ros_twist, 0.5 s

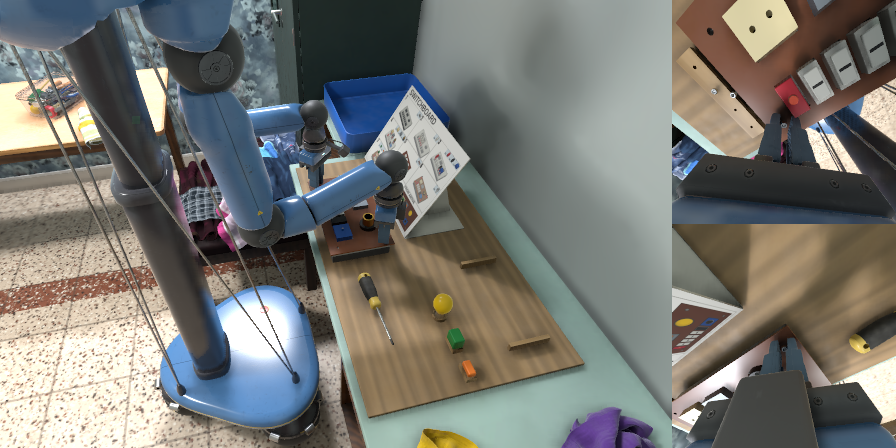R 428 -126 864, 0 0 -100, -43 -90 0, 11. L 306 140 864, 0 0 -100, -72 -70 0, 13. Base. Camera 111 -872 1681, 18 70 -69, 97 -24 0

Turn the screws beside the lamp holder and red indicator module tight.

right_twist: {linear: {x: 0.000, y: 0.000, z: 0.000}, angular: {x: 0.00, y: 0.00, z: 0.00}}
right_gripper: {position: 0.005}
left_twist: {linear: {x: 0.000, y: 0.000, z: 0.000}, angular: {x: 0.00, y: 0.00, z: 0.00}}
left_gripper: {position: 0.006}
cmd_vel: {linear: {x: 0.000, y: 0.000}, angular: {z: 0.000}}
